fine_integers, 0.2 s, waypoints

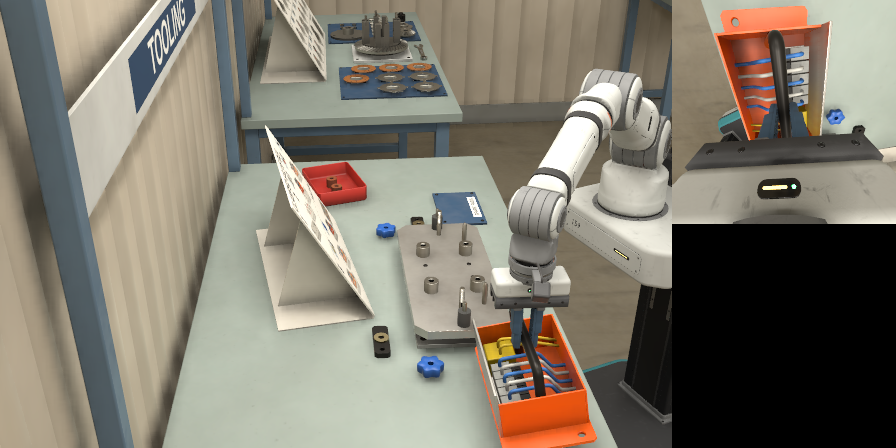R 640 421 144, 0 0 -100, 93 -37 0, 16. Camera 1286 1265 905, -32 -82 -47, -92 38 -3
64006,42135,14387,-25983,-17653,52,1555

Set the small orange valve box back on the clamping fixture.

63793,41380,20243,-25977,-17659,-63,0
